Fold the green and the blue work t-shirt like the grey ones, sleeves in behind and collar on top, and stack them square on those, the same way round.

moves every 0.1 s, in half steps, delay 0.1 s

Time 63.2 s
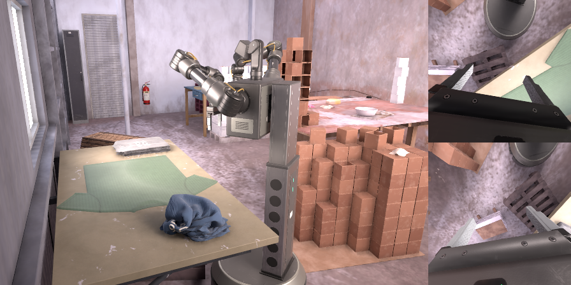C516 R533589826500600500457500410110e594504818 L501613720500600500457500410110e460516681

B500500583
B500500582
B500500580
B500500577
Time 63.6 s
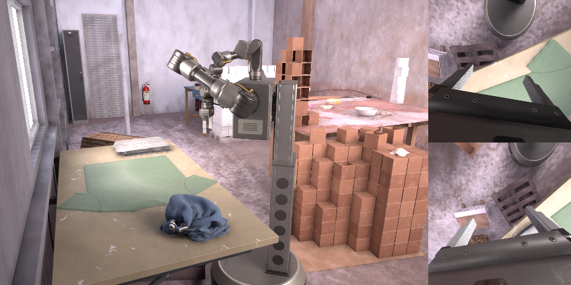C516 R497589813500600500481500402110e557504820 L492613702500600500481500402110e463516654

B500500574
R502498501 B500500572
B500500568
B500500563
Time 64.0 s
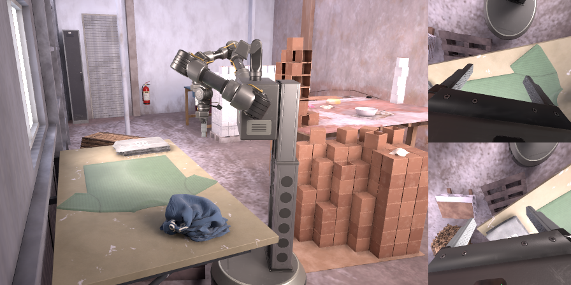C516 R469589794500600500503500400110e527504815 L489613685500600500503500400110e471516632

R502500501 B500500558
B500500553
B500500548
B500500543
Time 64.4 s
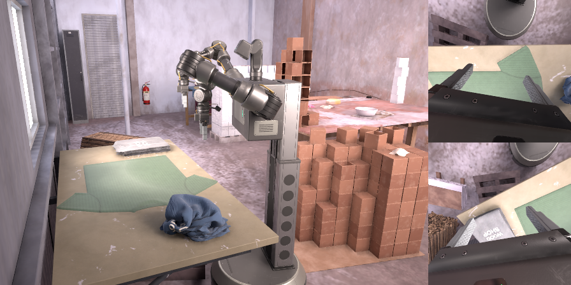C516 R451589776500600500520500402110e504504806 L489613671500600500520500402110e480516616

B500500536
B500500531
R501500503 B500500525
B500500518
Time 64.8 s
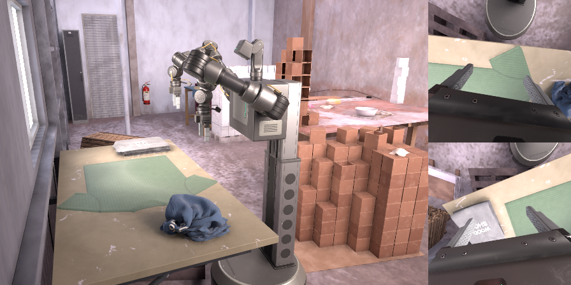C516 R442589764500600500529500404110e492504799 L490613663500600500529500404110e486516608

R503500503 L501500503 B500500510
B500500504
hold
R500500500
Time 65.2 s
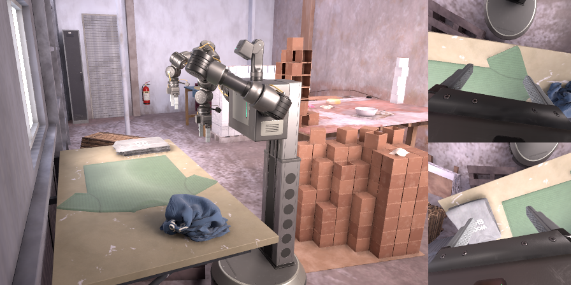C516 R441589762500600500531500405110e490504798 L490613662500600500531500405110e488517606

hold
hold
hold
hold
hold
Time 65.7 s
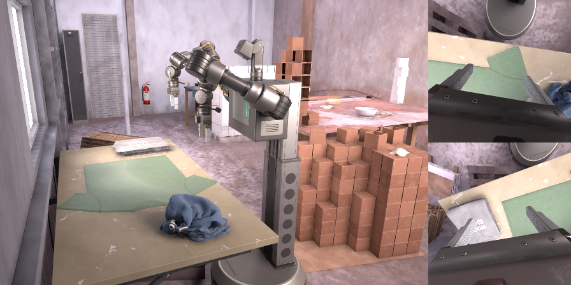C516 R441589762500600500531500405110e490504798 L490613662500600500531500405110e487517606

R501500504
R501502511497500501500
R501502517
R502504526497500503500e517510518
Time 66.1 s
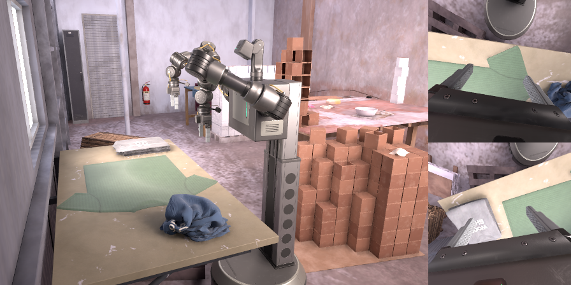C516 R441589765500600499531499405110e491505800 L490613662500600500531500405110e487517606

R502508532494500504500e523514525
R503512537494500504500e527524532
R505518542492500504500e529530535
R506524544492498504500
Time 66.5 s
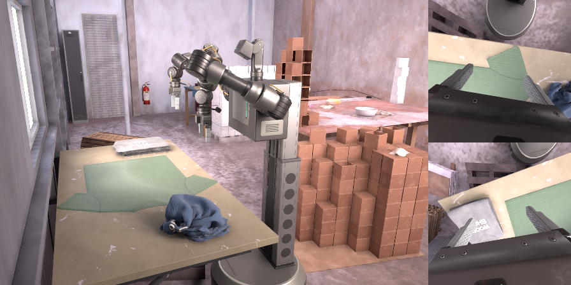C516 R442592773497600494531495405110e497510807 L490613662500600500531500405110e487517606

R508530545492496504500
R510538541491494503500
R510546535488492504500
R510554528488490504500
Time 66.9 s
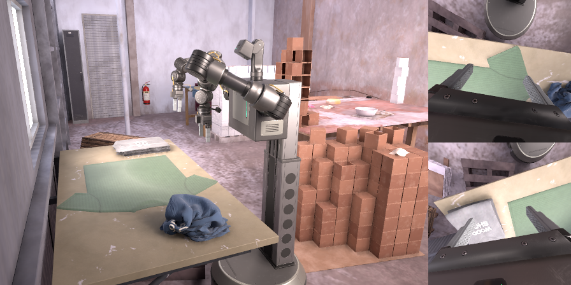C516 R443601782494599485536488407110e504522816 L490613662500600500531500405110e487517606

R508560521489486503500e515568532
R507568511489482503500e506574527
R503574497489478503500e497578522
R501576484489474503500e488584517
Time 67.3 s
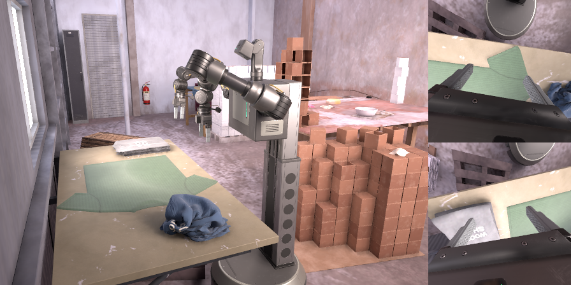C516 R445615784495597475548481414110e505538822 L490613662500600500531500405110e487517606

R497576472489470503500e481584513
R492574461490466505500e470582503
R488570452492462506500e460576495
R484564446494460506500
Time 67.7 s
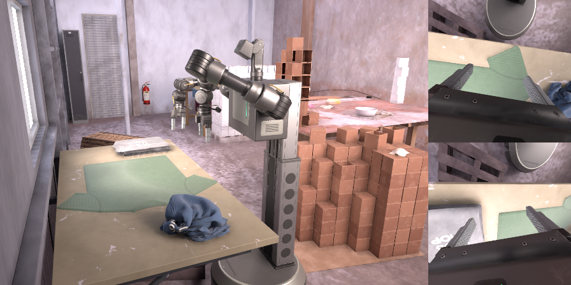C516 R443632776499594467569476431110e499556823 L490613662500600500531500405110e487516606

R481558441497458508500
R480550439499454508500e439548474 Le500500500
R478542440501452509500e435536468
R471532442505450510500e428518462
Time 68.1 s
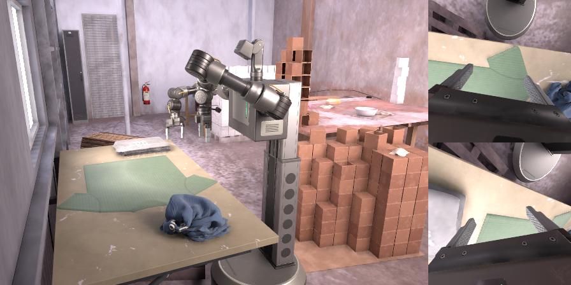C516 R439643764505594466589480459110e486566818 L490613662500600500531500405110e487517606

R471526448509452511500e432512458
R470514458511454512500e440502459
R471508465511456510500e442492458
R469502473513458511500e446482459
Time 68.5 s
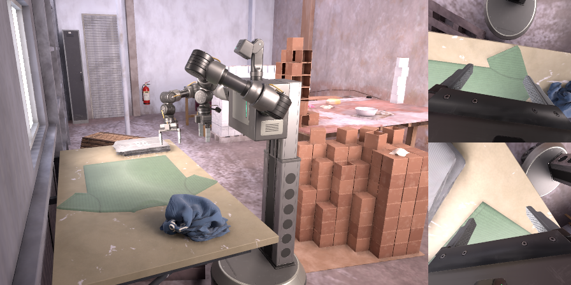C516 R432647754508597475599489492110e472567808 L490613662500600500531500405110e487516607

R468498481513460511500e454474462
R468490487513464511500e461474466
R469488492515468511500e464472467
R472488497516472509500e469472467
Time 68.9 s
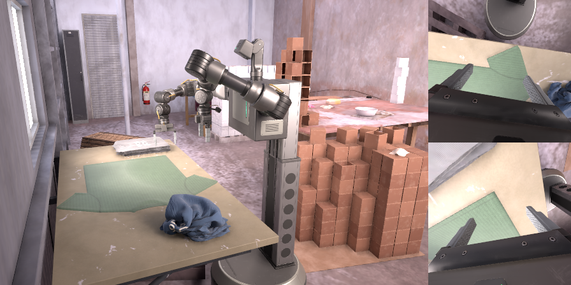C516 R425646751505599488598497520110e463562800 L490613662500600500531500405110e487517606

R475484500514476509500e476472471
R478484503513480506500e481476481
R482486504511482506500e485478482
R486490504507488504500e491482489
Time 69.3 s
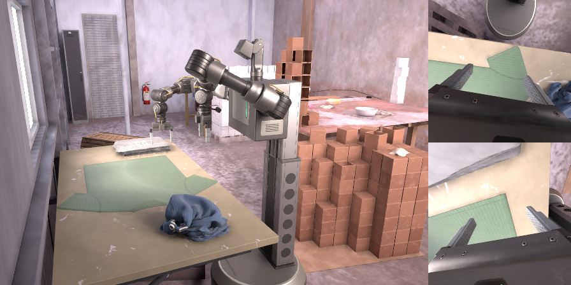C516 R420642751501600498594500535110e458556795 L490613662500600500531500405110e487516607

R489494501505492504500
R496496501
hold
hold
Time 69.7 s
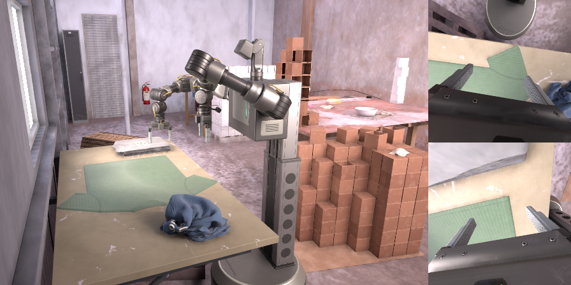C516 R419641751500600500592500539110e458555794 L490613662500600500531500405110e487516606

R500502500500500500496 L501510498500484500496
R500506500500500500493e497494495 L499520496500470500493
R500508500e497490495 L497524495500464500500
R500506500500500500496e497492495 L496524492500464500496
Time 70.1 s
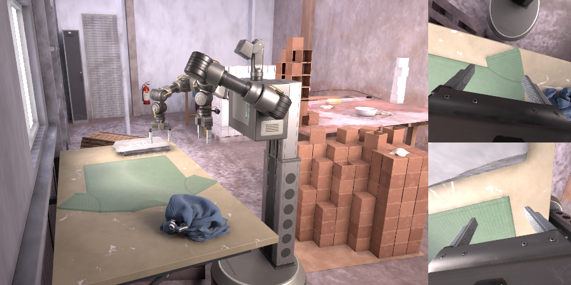C516 R418643752500600500592500539103e457554793 L490616662500600500548500412103e486520606

R501506498 L497522495500464500500
R501506498500500500496 L499522496500464500496
R500506500 L499524496500464500500
R500506500500500500496 L497524495500464500496
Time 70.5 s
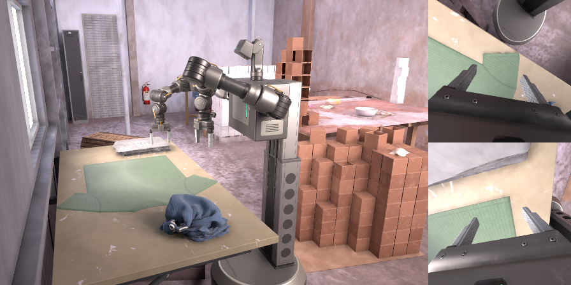C516 R418644751500600500592500539095e457554793 L489621661500600500570500429095e484524606

R500508500 L497522495500464500500
R500508500500500500496 L499522496500464500497
R502506501 L500522494500464500500
R502506501500500500497 L498524493499464502496
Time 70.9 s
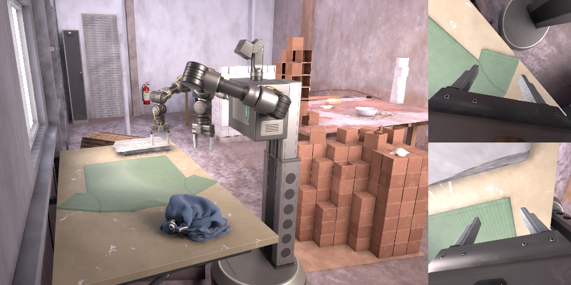C516 R418646751500600500592500539087e457554793 L489626660501600500587499451088e482529605

R500506500 L497524495499464502500
R500506500500500500496 L499522496500464500496
R500506500 L497522495500464500500
R500506500500500500496 L498522493500464500496
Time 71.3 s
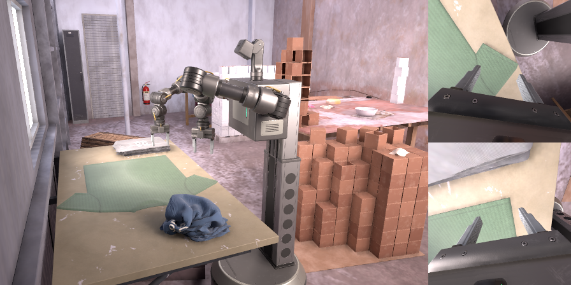C516 R418647752500600500592500539080e457555793 L488632658500600500597500477080e480534605

R501506498 L497524495500464500500
R501508498500500500497 L497522495500464500497
R500508500 L499522496500466500500e496516499
R502506501500500500496 L497522495502464501496e498518499
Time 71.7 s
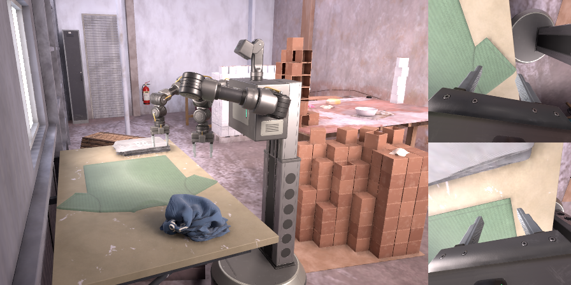C516 R418649751500600500592500539073e456556792 L488637657500600500600500504073e479539604

R502506501 L499524496500464500500
R500506500500500500496 L500524494500464500496
R500506500 L497522495499464502500
R500506500500500500496 L497522495500464500496
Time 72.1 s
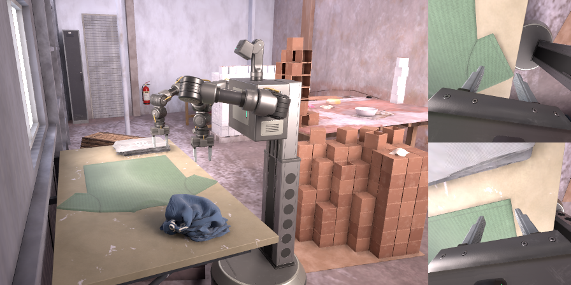C516 R418650751500600500592500539065e456557792 L487642656500600500595500532065e478544604

R500506500 L499522496500466500500
R501508498500500500497 L499524496500464500497
R501508498 L497524495500464500500
R500506500500500500496 L498524493500464500496
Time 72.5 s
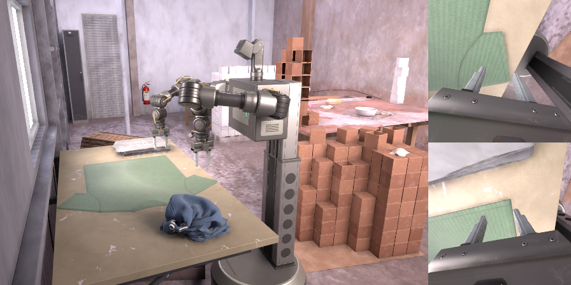C516 R419652751500600500592500539058e456558792 L487647655500600500583500556058e477549602

R500506500 L500522494500464500500
R500506500500500500496 L499522496499464502496
R500506500 L497524495499464502500
R500506500 L497522495500468500500
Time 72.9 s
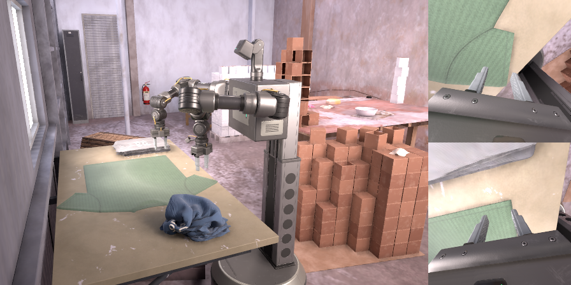C516 R418653751500600500592500539050e456558792 L487652654500600500564500577050e477555602

L499512497500480500500
hold
hold
hold
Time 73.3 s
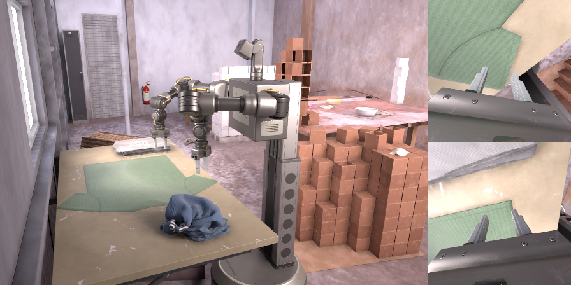C516 R418654751500600500592500539050e456559792 L486654654500600500557500582050e477557601

hold
R500518500 L499518497
R501536498 L499536497
R501544498 L499544497502500501500e499532502
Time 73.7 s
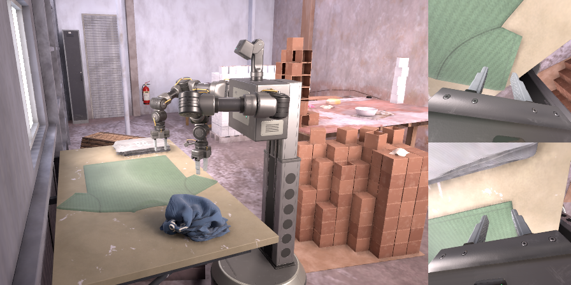C516 R419658751500600500592500539050e455561791 L486658654500600500557500582050e477560601

R500538500 L499540497
R500522500 L501524498
hold
hold
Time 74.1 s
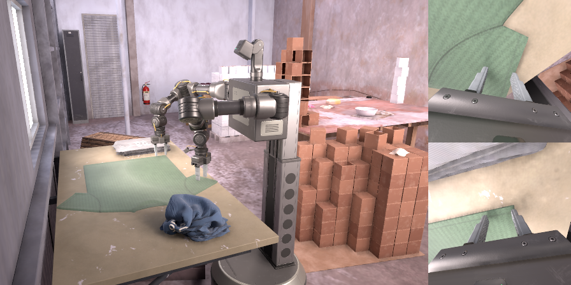C516 R418663751501600500592500539050e454563790 L486663653500600500557500582050e477564601

hold
R500500500
R500502500 L500502500
R502504501 L500504500
R502504501 L500504500
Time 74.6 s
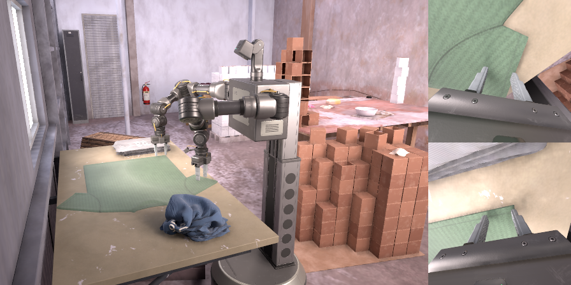C516 R418663751500600500592500539050e454564790 L486664653500600500557500582050e477564601

R500506500 L500504500
R500506500 L500504500
R500506500 L500506500
R500504500 L500506500
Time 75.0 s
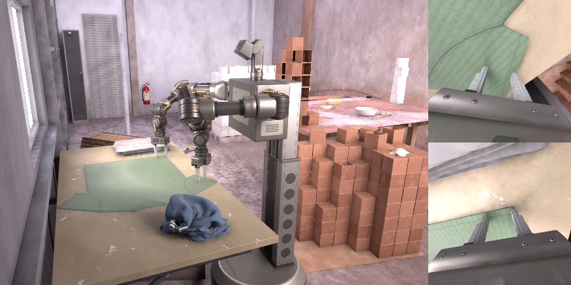C516 R418665751500600500592500539050e454564790 L486664653500600500557500582050e477565601

R501504498 L500504500
hold
hold
hold
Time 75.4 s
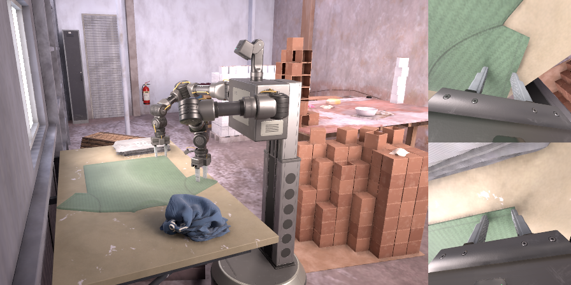C516 R418665751500600500592500539050e454565789 L486665653500600500557500582050e477565601

hold
R500502500 L500502500
R500504500 L500504500
R500506500 L502506501
L500506500
L500506500
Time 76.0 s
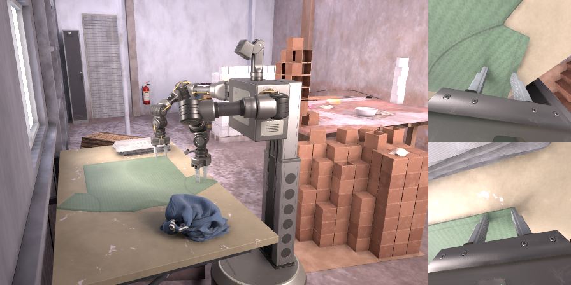C516 R418666751500600500592500539050e454565789 L486666653499600501557500582050e477566601

R500506500500500500500
hold
hold
L500504500
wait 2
R500506500500500500495 L500504500501500498495
L501504498
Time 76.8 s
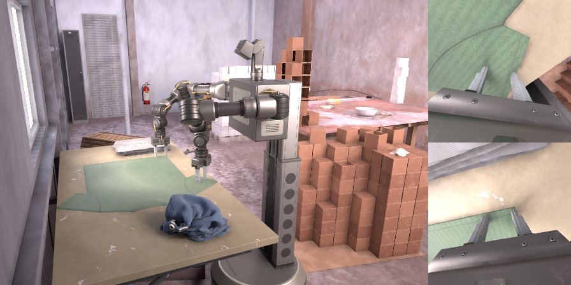C516 R418666751499600500592500539050e454565790 L486666653500600501557500582050e477566601

R498506499501500498490 L499506497500500500490
hold
R498504499500500500495 L499504497498500499495
R496506499 L497504497
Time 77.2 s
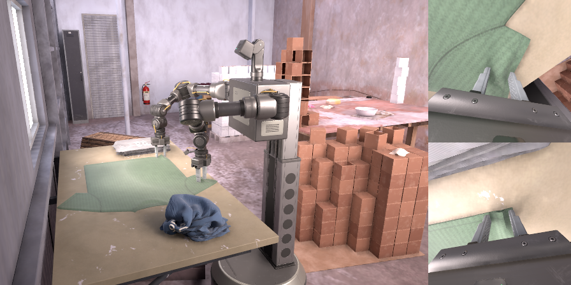C516 R418666751500600500592500539035e454565789 L486666653500600501557499582035e477566601

R496506499500500500495 L497506497500498500495
L497506495
R498506499501500498494 L497504495500500500494
R496506499
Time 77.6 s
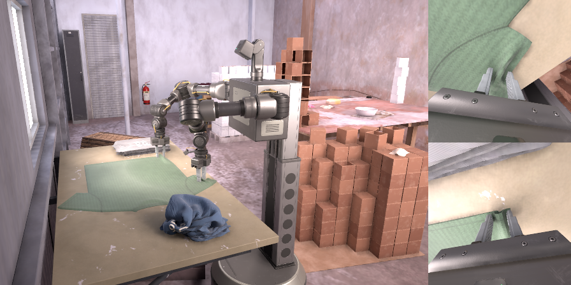C516 R418666751499600500592501539025e453565789 L486666653500600501557499582025e477566600

R496506499500500500496 L497506497500500500495
R496506499 L496506494
R496506499498500499494 L496506494498500499495
hold
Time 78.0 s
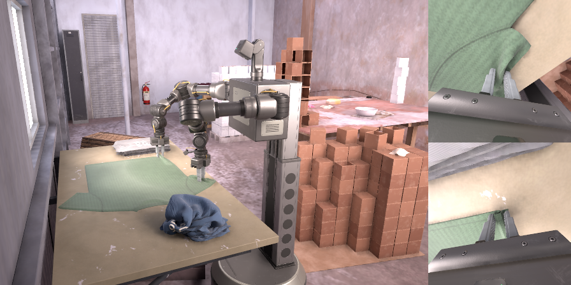C516 R417666751499600500592501539015e453565788 L485666652500600501557499582015e477566600

R496506499501500498495 L497504497500500500495
L496506494
R496506499500500500497 L497506495500500500497
R496506499 L497506495
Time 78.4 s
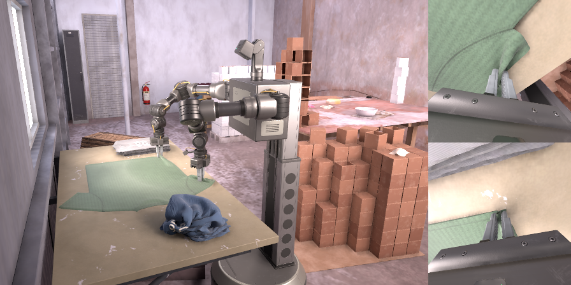C516 R417666750500600500592500539005e453565788 L485666652500600501557499582006e477566599

R496506499 L497506497
R496506499
R496506499 L496504494
R496506499
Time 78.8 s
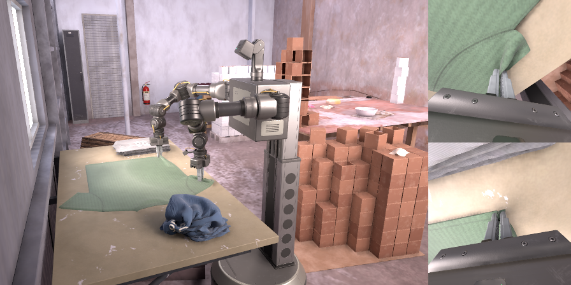C516 R416666750500600500592500539005e453565788 L485666651500600501557499582005e477566599

L499506497
hold
hold
hold
R498496499 L497486497498506499500
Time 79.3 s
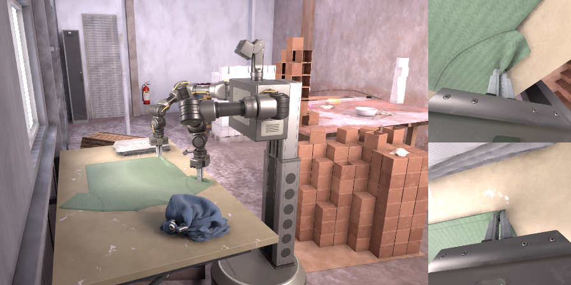C516 R416666750500600500592500539005e453565787 L485666651500600501557499582005e477566598

R496486499501500498500 L493464496497514501500
R496480499501500498495 L491454495497516501495
R496478499 L489454494498516499500
R497478497 L484454492500516500500
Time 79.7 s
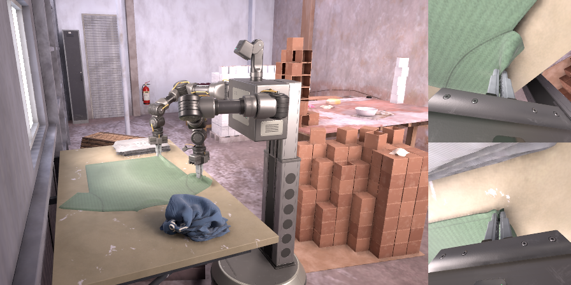C516 R415663750501600500592499539003e452563787 L483658650500600499565501576005e477558598

R493480496 L478456491500516500500
R491482497 L475460487500518500500
R489482496 L471462486500518500500
R489482494 L466462487500516500500
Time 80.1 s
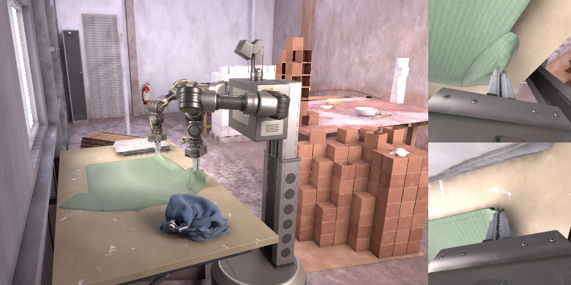C516 R414658749501600500592499539003e452561787 L478649648500600499574501567004e478549595

R489484494 L463464486500516500500
R487484494 L461468483500516500500
R485486493 L458472482500516500500
R484488492 L456474481500518500500
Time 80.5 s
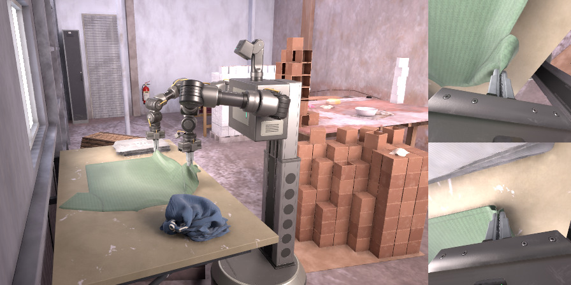C516 R411655748500600500592500539003e451560785 L470641645500600500581500558004e480543591

R483488494 L454476481500518500500
R484490492 L452482480500516500500
R484492492 L448484479499516502500e504480499
R484494492 L449488477499516502500
